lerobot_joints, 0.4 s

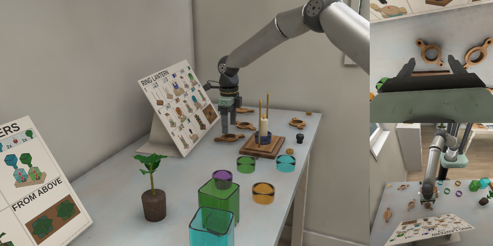R joints 43 55 23 73 -23 57 -18, 595 -319 57, 0 0 -100, 3 -100 0, 86. Torso joints 468. Base. Camera 209 742 489, 45 -83 -34, -89 -46 -6
{"j1.pos": 43.1, "j2.pos": 54.7, "j3.pos": 23.1, "j4.pos": 73.1, "j5.pos": -22.5, "j6.pos": 56.6, "j7.pos": -18.2, "grip.pos": 78, "t1.pos": 467.7, "forward.pos": 0.0, "left.pos": 0.0, "turn_left.pos": 0.0}

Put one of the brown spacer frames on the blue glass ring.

{"j1.pos": 43.3, "j2.pos": 55.8, "j3.pos": 23.3, "j4.pos": 73.6, "j5.pos": -23.5, "j6.pos": 54.8, "j7.pos": -17.5, "grip.pos": 78, "t1.pos": 467.6, "forward.pos": 0.0, "left.pos": 0.0, "turn_left.pos": 0.0}
